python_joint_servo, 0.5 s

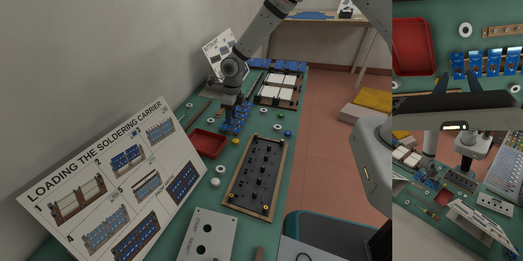R joints 11 42 104 0 34 -4, 586 -102 872, 0 0 -100, -12 -99 0, 44. Torso joints 539. Base. Camera 451 613 1370, 30 -73 -61, -94 -33 -6
arm.servo_j([0.191, 0.734, 1.812, -0.002, 0.595, -0.072])
arm.gripper.move(0.044)
torso.move(0.539)
base.move(0.000, 0.000, 0.000)

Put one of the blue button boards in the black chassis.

arm.servo_j([0.190, 0.747, 1.808, -0.001, 0.584, -0.063])
